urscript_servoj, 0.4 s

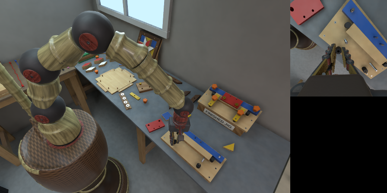R joints 49 19 32 90 0 38 -90, 406 -430 72, 1 0 -100, 65 -76 1, 17. Torso joints 245. Base. Camera 3 -594 820, 51 48 -71, 68 -74 -1
servoj([0.8560, 0.3240, 0.5659, 1.5696, 0.0060, 0.6691, -1.5639])
rq_move(222)
set_torso([0.245])
set_base([0.000, 0.000, 0.0000])

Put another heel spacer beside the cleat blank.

servoj([0.8551, 0.3502, 0.5440, 1.5829, 0.0064, 0.6534, -1.5636])
rq_move(240)
set_base([0.000, 0.000, 0.0001])
